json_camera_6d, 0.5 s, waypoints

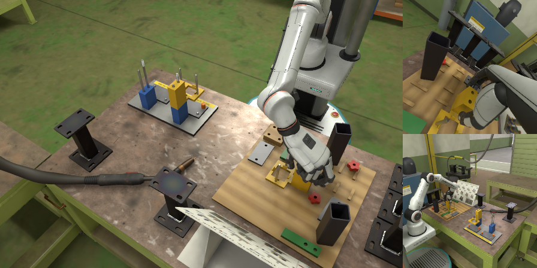R 340 124 1044, 5 65 75, 80 43 -42, 74, tips 21 19 176, 33 114 178, 9 114 178, -14 57 94, -30 56 84. Base. Camera 981, -5 -65 -76
{"arm": {"position": [0.340, 0.124, 1.044], "rotation": [0.599, -0.623, 0.503, 0.799, 0.429, -0.422], "gripper": 0.074, "thumb": [0.021, 0.019, 0.176], "index": [0.033, 0.114, 0.178], "middle": [0.009, 0.114, 0.178], "ring": [-0.014, 0.057, 0.094], "little": [-0.030, 0.056, 0.084]}, "base": [0.000, 0.000, 0.000]}

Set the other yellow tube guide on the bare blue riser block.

{"arm": {"position": [0.340, 0.124, 1.044], "rotation": [0.599, -0.623, 0.503, 0.799, 0.429, -0.422], "gripper": 0.041, "thumb": [0.023, 0.046, 0.172], "index": [0.033, 0.099, 0.177], "middle": [0.009, 0.099, 0.175], "ring": [-0.014, 0.057, 0.091], "little": [-0.030, 0.056, 0.082]}, "base": [0.000, 0.000, 0.000]}
